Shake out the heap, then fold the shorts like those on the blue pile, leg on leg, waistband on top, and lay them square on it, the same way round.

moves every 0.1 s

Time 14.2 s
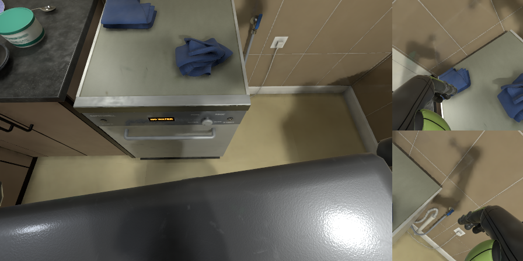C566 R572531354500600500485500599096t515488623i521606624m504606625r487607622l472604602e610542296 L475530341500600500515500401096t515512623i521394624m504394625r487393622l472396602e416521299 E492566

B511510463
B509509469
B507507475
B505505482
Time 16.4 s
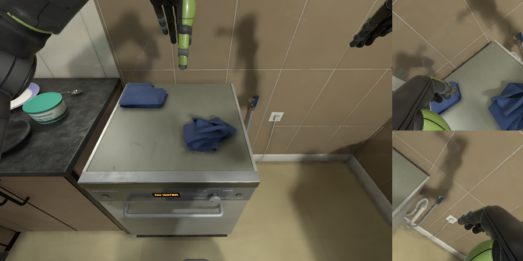C546 R589538337500600500500500600096t515488623i521606624m504606625r487607622l472604602e617549276 L491538338500600500500500400096t515512623i521395624m504394625r487394622l472396602e426528304 E500546

L493505500500501500500t500489501i500512501m500512500r500512500l500509505e490501498
L488510501t500486501i500513500m500512500r500512500l501509504e483499495
L485512501500502500500t500488500i500511500m500512500r500512500l501510504e479498493
L482516502t500489500i500505500m500512500r500511500l500508502e474499491
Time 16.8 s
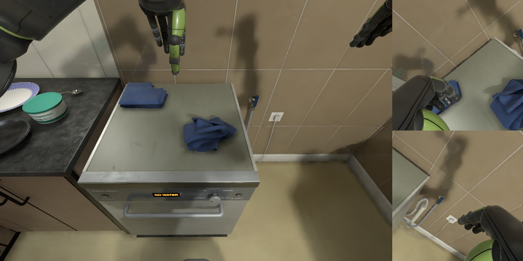C546 R589538337500600500500500600096t515488623i521606624m504606625r487607622l472604602e617549276 L487542339500600500498500400068t515494625i521412625m504411625r488411622l473409609e419528302 E500546

L479519503500502500500t500490500i500506500m500503500r500507500l500506501e471500489
L475524503500503499500t500497500m500504500r500503500l500504500e469509490
L472527504500503499500t500489499i500507500m500504499
L471529505500503500500t500501500i500501500m500503500r500501500
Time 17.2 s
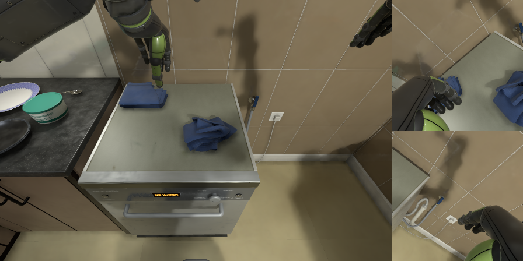C546 R589538337500600500500500600096t515488623i521606624m504606625r487607622l472604602e618549276 L476553341500600500494500400051t515484624i521418625m504418625r488416622l473415609e407532298 E500546

L471529505500503500500
L471528504500503500500
L471528504500503500500
L471528504500504500500
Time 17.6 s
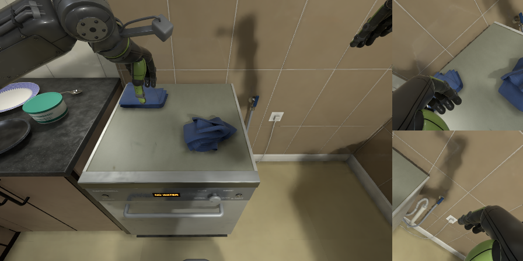C546 R589538337500600500500500600096t515488623i521606624m504606625r487607622l472604602e618549276 L464566344500600500489500401057t515489625i521417625m504417625r488417622l473415609e395542293 E500546

L472528505500503500500
L474525504500503500500
L477522503
L481518503500502500500
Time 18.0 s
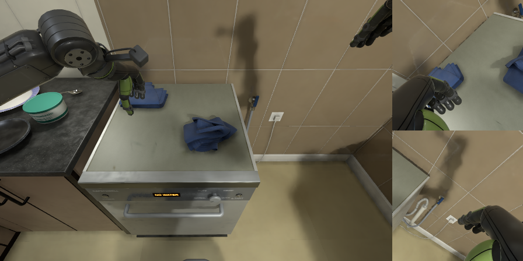C546 R589538337500600500500500600096t515488623i521606624m504606625r487607622l472604602e618549276 L454577346500600500485500401057t515489625i521417625m504417625r488417622l473415609e386549287 E500546

L485515502500502500500
L488511501
L492507500500501500500
L495503500
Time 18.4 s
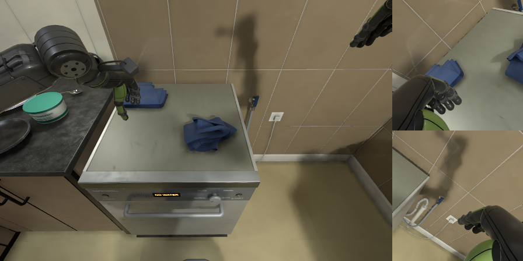C546 R589538337500600500500500600096t515488623i521606624m504606625r487607622l472604602e618549276 L450581347500600500483500401057t515489625i521417625m504417625r488417622l473415609e383553283 E500546

hold
hold
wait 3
L500498498
hold
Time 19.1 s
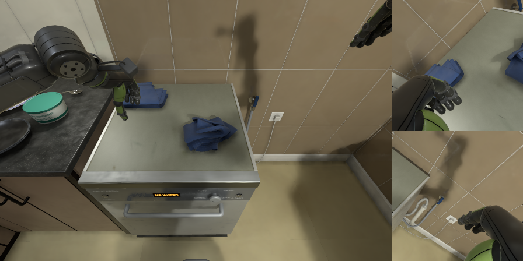C546 R589538337500600500500500600096t515488623i521606624m504606625r487607622l472604602e618549276 L450581347500600500483500401057t515489625i521417625m504417625r488417622l473415609e382553283 E500546

hold
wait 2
R498499500501500501500
R496499501502501502500
R494500503502502503500
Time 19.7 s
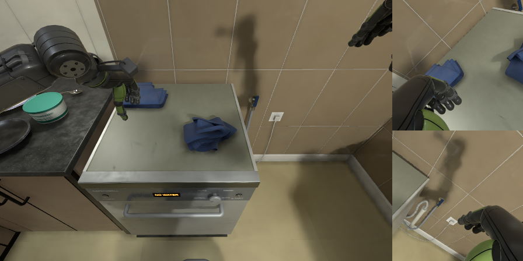C546 R588538338498600502501498600096t515488623i521606624m504606625r487607622l472604602e618549276 L450581347500600500483500401057t515489625i521417625m504417625r488417622l473415609e382553283 E500546

R491500506503502505500e500500500
R488500508504502506500e502500497
R486500508505503508500e502500497
R483501510506504510500e503503496
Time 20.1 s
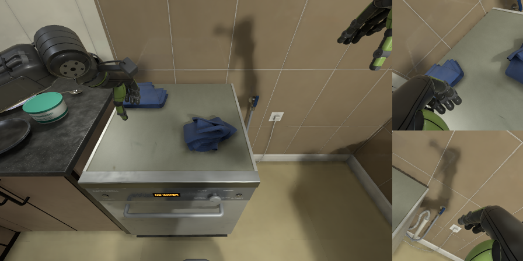C546 R582538342488599508505492600096t515488623i521606624m504606625r487607622l472604602e618550275 L450581347500600500483500401057t515489625i521417625m504417625r488417622l473415609e382553283 E500546

R480501511506504513500e503504496
R477501511506504515500e502503497
R475501511506504517500e502504497
R472500511505504519500e503506496
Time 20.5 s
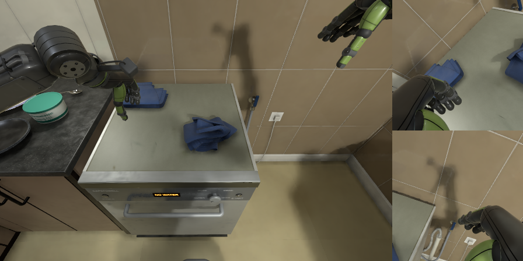C546 R572539348466593518514486598096t515488623i521606624m504606625r487607622l472604602e620551273 L450581347500600500483500401057t515489625i521417625m504417625r488417622l473415609e382553283 E500546

R470499510505504521500e502504497
R467500508504503524500e503505495
R466499506502503527500e504504493
R465497503501503529500e504503493
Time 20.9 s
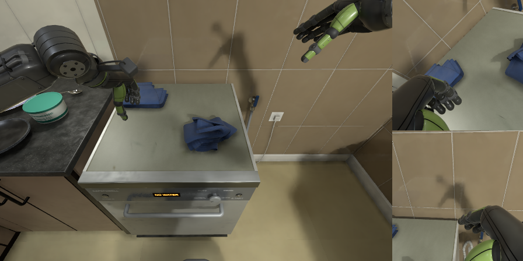C546 R556538352437574523523489597096t515488623i521606624m504606625r487607622l472604602e621553271 L450581347500600500483500401057t515489625i521417625m504417625r488417622l473415609e382553283 E500546

R465496500499502531500e504505493
R466496497497501534500e504506493
R467495495494500536500e505506493
R470493492491499538500e505505492
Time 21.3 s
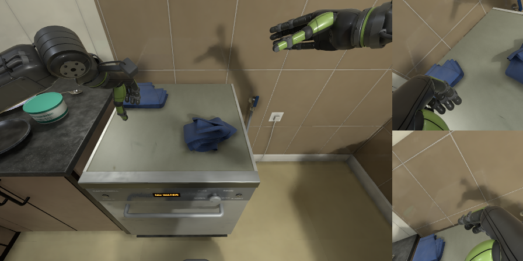C546 R542536351412541522526505597096t515488623i521606624m504606625r487607622l472604602e623555268 L450581347500600500483500401057t515489625i521417625m504417625r488417622l473415609e382553283 E500546

R474492490489499540500e504504492
R478490488487498542500e505506490
R482490486484496543500e504506492
R488490486481495545500e504505491
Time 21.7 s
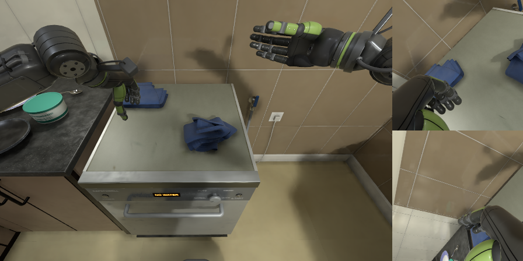C546 R532529346403479515506539592096t515488623i521606624m504606625r487607622l472604602e625557264 L450581347500600500483500401057t515489625i521417625m504417625r488417622l473415609e382552283 E500546

R492489487477493548500e503506494
R497488491471490553500
R501491500466489555500
R504493510465490553500
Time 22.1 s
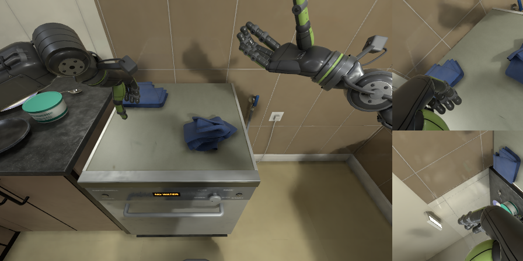C546 R533523345441424527453560565096t515488623i521606624m504606625r487607622l472604602e625560263 L450580347500600500483500401057t515489625i521417625m504417625r488417622l473415609e383552283 E500546

R505498518466491548500
R508504523465492546500
R511507526464493547500 L500499499
R512511528464494549500
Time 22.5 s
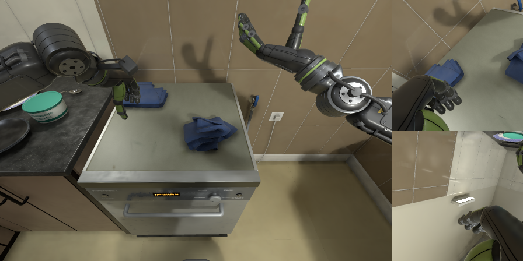C546 R538524355486422561415540533096t515488623i521606624m504606625r487607622l472604602e621565269 L450581347500600500483500401057t515489625i521417625m504417625r488417622l473415609e383552283 E500546

R511516528463496550500
R509523527462498550500e487505518
R505529524462499550500e487501518
R500535519463501548500e487499518
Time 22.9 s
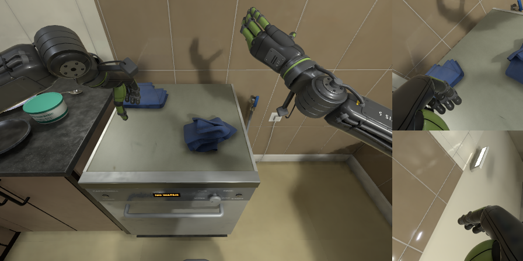C546 R543539370527481594406476523096t515488623i521606624m504606625r487607622l472604602e616569277 L450581347500600500483500401057t515489625i521417625m504417625r488417622l473415609e383553283 E500546

R496540513464503545500e488499517
R493542506466505541500e486497517
R490544499466507537500e486499516
R487542493467509533500e487498515
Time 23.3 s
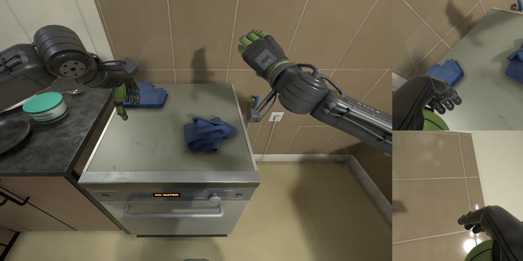C546 R540560372527546585433445551096t515488623i521606624m504606625r487607622l472604602e611568284 L450581347500600500483500401057t515489625i521417625m504417625r488417622l473415609e383553283 E500546

R486541489469510530500e487497514
R486538485470511526500e488496513
R486535481472512522500e489496512
R487530478474512518500e489497511
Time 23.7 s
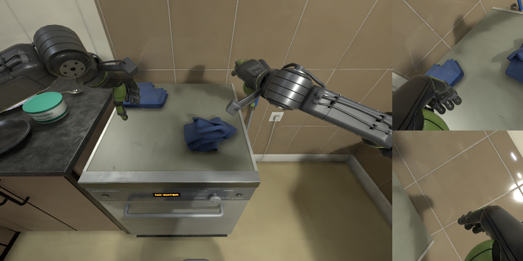C546 R533578364514584552464455582096t515488623i521606624m504606625r487607622l472604602e606566289 L450581347500600500483500401057t515489625i521417625m504417625r488417622l473415609e383553283 E500546

R488527476476512515500e489498510
R489523476478512512500e488498510
R491519477481511509500e491498508
R493515478483510507500e492497507
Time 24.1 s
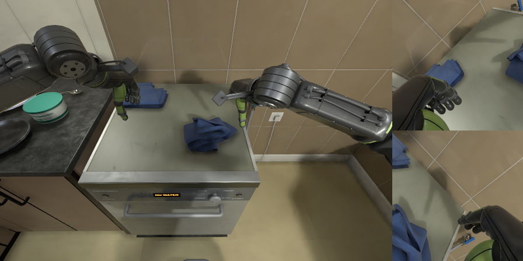C546 R529588355505597525483476596096t515488623i521606624m504606625r487607622l472604602e602566293 L450581347500600500483500401057t515489625i521417625m504417625r488417622l473415609e383553283 E500546

R495513479485509505500e493497506
R496510482487507503500e494499505
R497507485490506502500e493498505
R497505488492505502500e495497504
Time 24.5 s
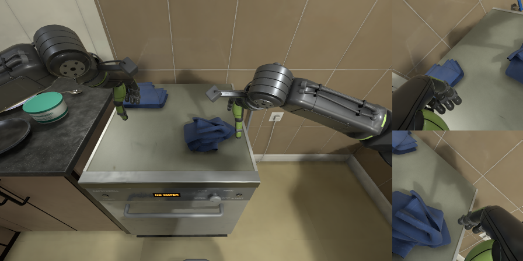C546 R527593347501600506495494600096t515488623i521606624m504606625r487607622l472604602e599565295 L450581347500600500483500401057t515489625i521417625m504417625r488417622l473415609e383553283 E500546

R498503491494504501500
R500501494
R501500497499501500500
R501499498
hold
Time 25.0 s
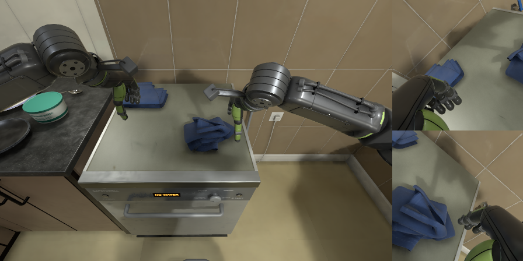C546 R526594344500600500499500600096t515488623i521606624m504606625r487607622l472604602e598564296 L450581347500600500483500401057t515489625i521417625m504417625r488417622l473415609e383553283 E500546

R500499499
hold
hold
hold
R501498498
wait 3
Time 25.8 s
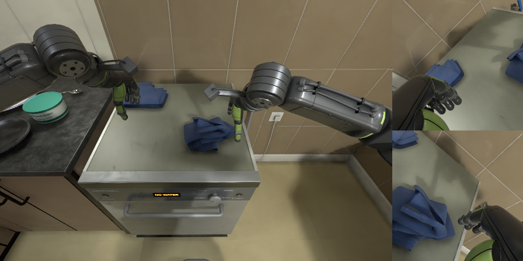C546 R526594344500600500499500600096t515488623i521606624m504606625r487607622l472604602e598564296 L450581347500600500483500401057t515489625i521417625m504417625r488417622l473415609e383553283 E500546

R498501499t500508501i500493501m500492500r500492500l500494503
R496504500t500511501i500488501m500488500r500488500l500491505
R494508501501500500500t500514501i500486501m500488500r500488500
R491510501t500512500i500489500m500488500r500488500l501494503
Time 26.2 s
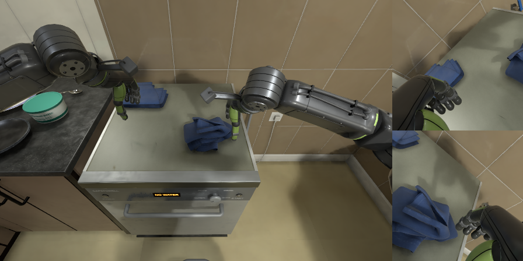C546 R524596344500600501499499600076t515501625i521591626m504593625r488594622l472596607e597565296 L450581347500600500483500401057t515489625i521417625m504417625r488417622l473415609e383553283 E500546

R489514501502500500500t500512500i500489500m500488500r500488500l501491503
R488517502502500500500t500512500i500490500m500488500r500488500l501489502
R487520502503500500500t500512500i500489500m500488500r500488500l500488501
R487522502503500500500t500510500i500489500m500488500r500489500l499492499
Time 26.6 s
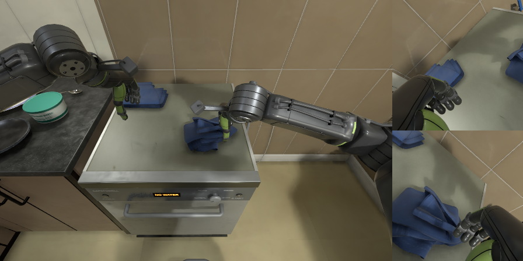C546 R519604346500600504499496600046t515516625i521577626m504577625r488578622l473581610e593569298 L450581347500600500483500401057t515489625i521417625m504417625r488417622l473415609e383553283 E500546

R489524502503500500500t500502500i500498500m500499500r500494500l499494499
R491525502503500500500t501514497i500492498m500496499r500496500l500495500
R493525501503500501500t500503500i500497500m500497500l500496500
R495526500t500504500i500496500m500497500e497512498
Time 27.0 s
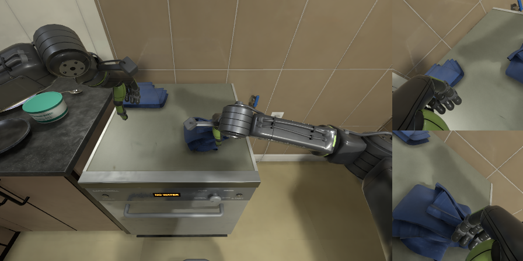C546 R515616347500600508499492600032t516525624i521571625m504572625r488572622l472574609e590576298 L450581347500600500483500401057t515489625i521417625m504417625r488417622l473415609e383553283 E500546

R498523500502500500500t501514497i500491499m500495499
R499520500t500498500i500501500m500499500
R500517500m500501500
R500514500
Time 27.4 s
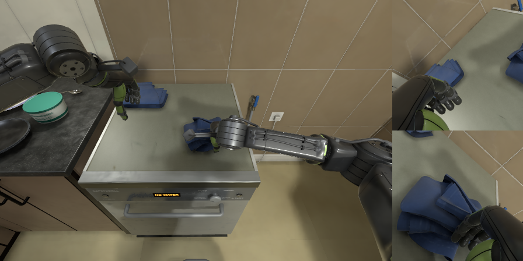C546 R514624348500600509499491600029t516526624i521570625m504571625r488572622l472574609e589580297 L450581347500600500483500401057t515489625i521417625m504417625r488417622l473415609e383553283 E500546

R500510500
R500508499
hold
hold
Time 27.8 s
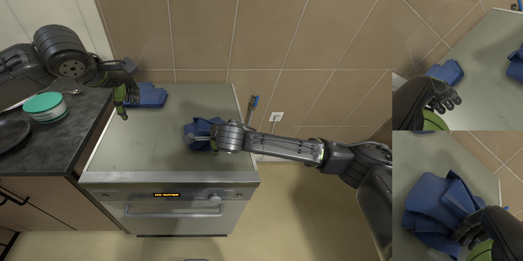C546 R514627348500600509499491600034t515522624i521571625m504572625r488572622l472574609e589582297 L450581347500600500483500401057t515489625i521417625m504417625r488417622l473415609e383553283 E500546

hold
Rm500500501
R501500499
R501502498
R501503498
R501503498
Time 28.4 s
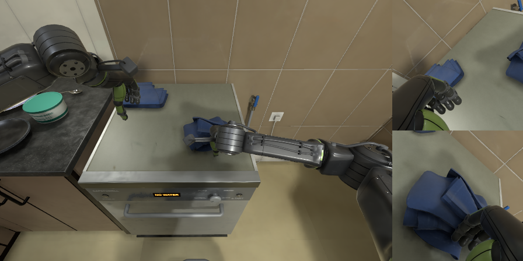C546 R514628348500600509499491600034t515522624i521571625m504572626r488572622l472574609e589583296 L450581347500600500483500401057t515489625i521417625m504417625r488417622l473415609e383553283 E500546

R501503498
R500504498
R500502498
hold
Rm500500499
R501501499t500499501
hold
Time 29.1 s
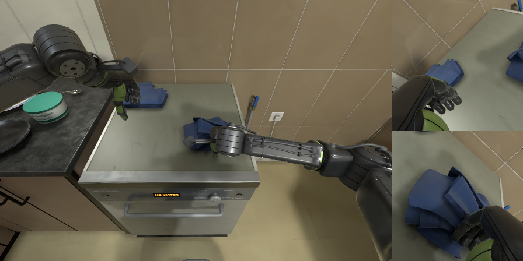C546 R514629347500600509499491600034t515523624i521572625m504572625r488572622l472574609e589583296 L450581347500600500483500401057t515489625i521417625m504417625r488417622l473415609e383553283 E500546

hold
Rt500504500i500495500m500496500r500495500l500495500
Rt500505500
Rt500505500i500495500m500496501r500495500l500495500
Rt500505500i500495500m500496501r500495500l500495500
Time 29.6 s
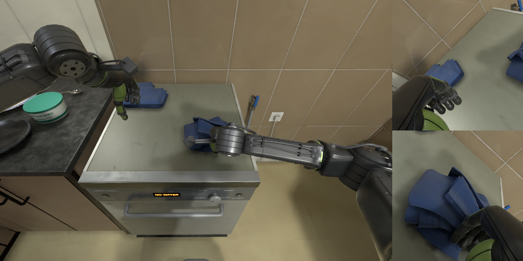C546 R514629347500600509499491600026t515526625i521567625m504568625r488567622l472569609e589583296 L450581347500600500483500401057t515489625i521417625m504417625r488417622l473415609e383553283 E500546

Rt500505500i500495500m500495500r500495500l500495500
Rt500506500i500495500m500494500r500495500l500495500
Rt500505500i500494500m500494500r500495500l501495500
Rt500506500i500494500m500495500r500495500l501495500
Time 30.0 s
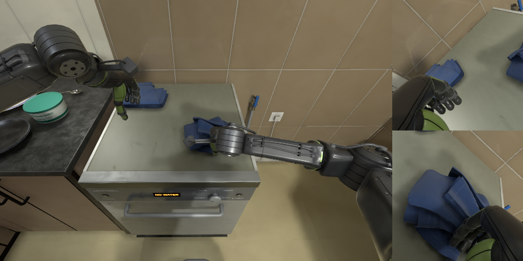C546 R514629347500600509499491600015t515531625i521561626m504561626r488560622l472563609e589583296 L450581347500600500483500401057t515489625i521417625m504417625r488417622l473415609e383553283 E500546

Rt500506500i500494500m500494500r500494500l500495500
Rt500507500i500493500m500494500r500494500l500495500
R501502499t500508499i500493499m500494499r500494500l500495500
Rt500508499i500492498m500493499r500494500l500495500
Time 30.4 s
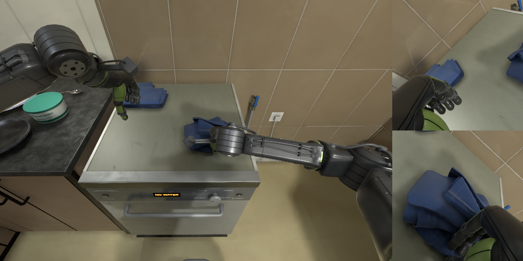C546 R514629347500600509499491600004t514536625i521554626m504555626r488553622l472556609e589583296 L450581347500600500483500401057t515489625i521417625m504417625r488417622l473415609e383553283 E500546

Rt501509499i500492498m500494499r500494500l500495500
Rt501508499i500495499m500495500l500495500
Rt501508499m500496500
Rt501511497i499496499m500498499
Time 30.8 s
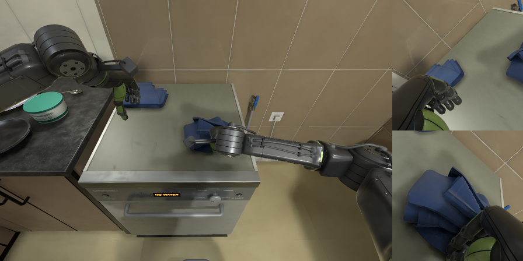C546 R514629347500600509499491600000t514539626i521549625m504550626r487547622l472550609e589583296 L450581347500600500483500401057t515489625i521417625m504417625r488417622l473415609e383553283 E500546

R501503500t503526489i498488495m501493496
Rt505538480i497481491m501490494
Rt506541477i498479490m501488494
hold
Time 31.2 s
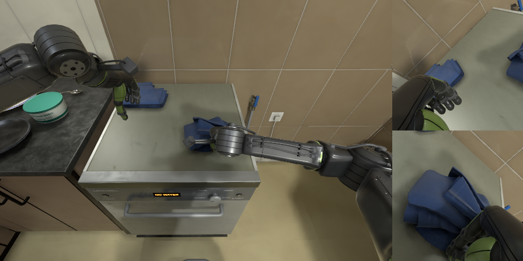C546 R514630347500600509499491600000t513543625i521547625m503550625r488547622l472549609e589583296 L450581347500600500483500401057t515489625i521417625m504417625r488417622l473415609e383553283 E500546

hold
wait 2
Rt508534480
Rm499488493
hold
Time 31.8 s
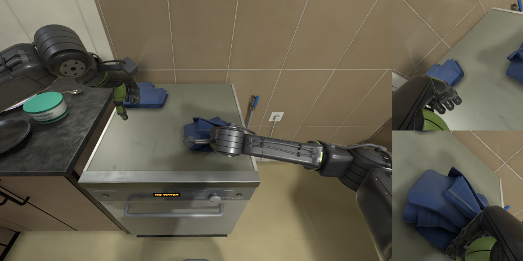C546 R514630347500600509499491600000t513548623i521547624m506550626r488547622l472549609e589583296 L450581347500600500483500401057t515489625i521417625m504417625r488417622l473415609e383553283 E500546

hold
hold
R500501498
R500498499
R500494499
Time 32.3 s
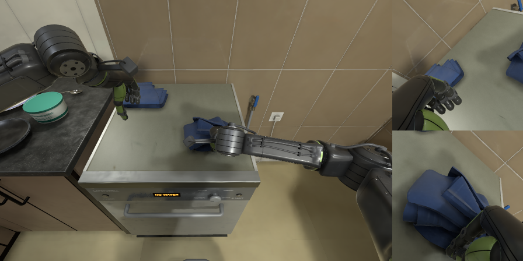C546 R514629347500600509499491600000t513549623i521547624m508552627r488547622l472549609e589583296 L450581347500600500483500401057t515489625i521417625m504417625r488417622l473415609e383553283 E500546

R500491499
R501488499
R501488499e501491503
R501488499
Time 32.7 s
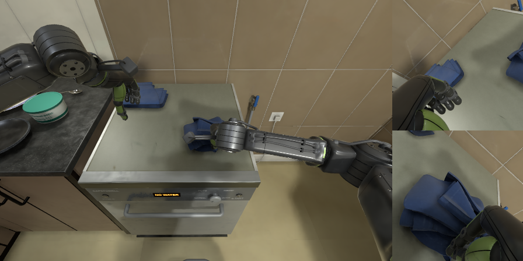C546 R514625347500600509499491600000t513549623i521547624m508552627r488547622l472549609e589581297 L450581347500600500483500401057t515489625i521417625m504417625r488417622l473415609e383553283 E500546

R501488499
R501491499
R500493500
R500495500t502495501i500504501m496498498r500504500l500503500
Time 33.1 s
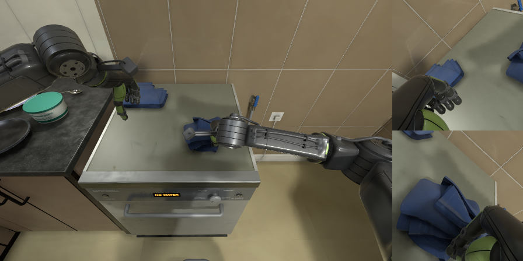C546 R514622347500600509499491600000t513549623i521547625m508552627r488547622l472549609e589579298 L450581347500600500483500401057t515489625i521417625m504417625r488417622l473415609e383553283 E500546

hold
Rt503502499i499498499m498496497l500503500
Rt505521490i498488494m500492495
Rt506525488i498486494m501491495
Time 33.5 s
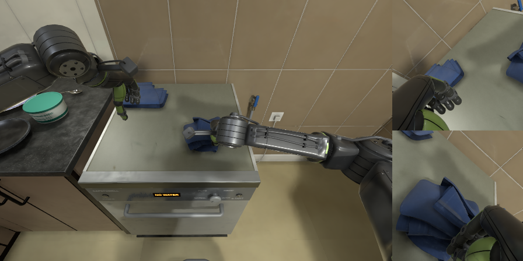C546 R514621347500600509499491600000t512549622i521548624m503552626r488551622l472553609e589579298 L450581347500600500483500401057t515489625i521417625m504417625r488417622l473415609e383553283 E500546

Ri498487494m501490495
Rt506519491i499489495m501491495
Rt504512494i497493497m501492496
Rt503510495i496496498
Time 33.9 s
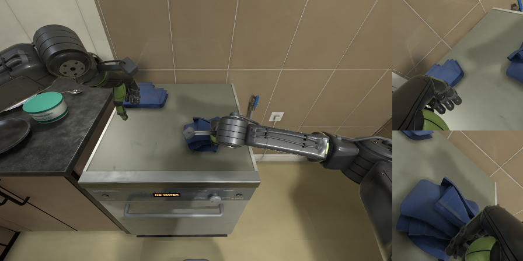C546 R514621347500600509499491600000t513551622i521547624m504553626r488551622l472553609e589579298 L450581347500600500483500401057t515489625i521417625m504417625r488417622l473415609e383553283 E500546

Rt504513494i498493497
Rt505518491i498490495m501490495
hold
Rt506518491
Rt508519491
hold
hold
Rt508518491
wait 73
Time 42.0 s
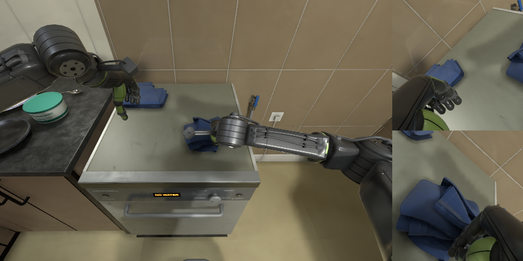C546 R514621347500600509499491600000t509551621i518546624m504555628r488551622l472553609e589579298 L450581347500600500483500401057t515489625i521417625m504417625r488417622l473415609e383553283 E500546

R501499499500498500500t508514493i502492496m501491495r500503500l500502501
R501498499500495500500t506494501i502507501m500505498r500509500l497512502
R501496499500493500500t505475504i501528503m500518499r500526501l499523501
R500496500499491500500t503463504i501533502m500523499r500526500l501524499
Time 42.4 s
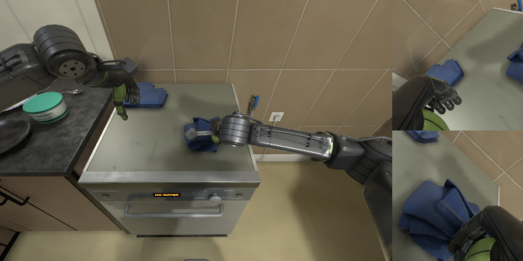C546 R514621347500600509491491599010t513539623i521562626m504567626r487569623l470571611e591578297 L450581347500600500483500401057t515489625i521417625m504417625r488417622l473415609e383553283 E500546

R500496500499489500500t504466504i501528502m500517499r500518499l501513499
R501495500499486500500t501483500i500511499m500509499l502508498
R501495500500483501500l501504499
R500495501500482501500
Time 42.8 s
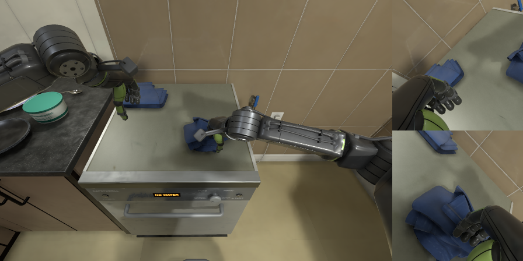C546 R514619348498600507470492595051t515514625i521580625m504580625r487581622l472582609e595576295 L450581347500600500483500401057t515489625i521417625m504417625r488417622l473415609e383553283 E500546

R500495501499481500500t500499500
R500496501499481500500
R500497501499481500500e508490497
R500497500499481500500
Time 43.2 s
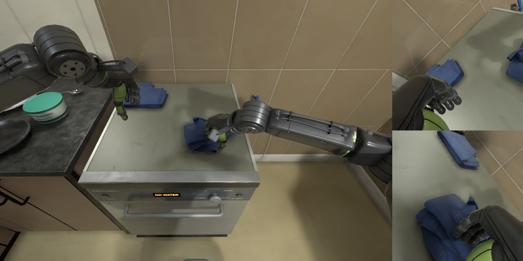C546 R514618348497600505444494583052t515513625i521580625m504580625r487581622l472583609e599573293 L450581347500600500483500401057t515489625i521417625m504417625r488417622l473415609e383553283 E500546

R500497501499480500500
R500499500499480500500
R500499500500481500500
R500499500500481500500
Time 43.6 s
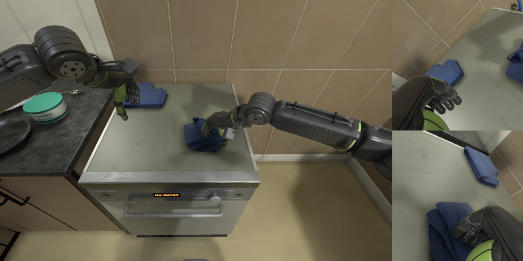C546 R513618349496600503425495566052t515513625i521580625m504580625r487581622l472583609e600571293 L450581347500600500483500401057t515489625i521417625m504417625r488417622l473415609e383553283 E500546

R500500501500480500500
R499500501500480499500
R499501500499481499500
R499502500499481500500
